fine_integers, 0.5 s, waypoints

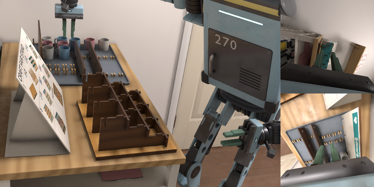R 400 -611 194, -1 0 -100, 83 -56 -1, 20. L 308 139 51, 90 -43 1, -1 1 100, 24. Base. Camera 1312 583 724, -68 -57 -46, -68 72 12
39969,-61132,19449,-27719,-14686,55,1978,30785,13893,5069,13749,8697,8808,2407,0,0,0

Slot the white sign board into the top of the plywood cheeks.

36447,-73273,19261,-27973,-14222,123,1978,30798,13895,5064,13748,8701,8809,2407,2,0,0
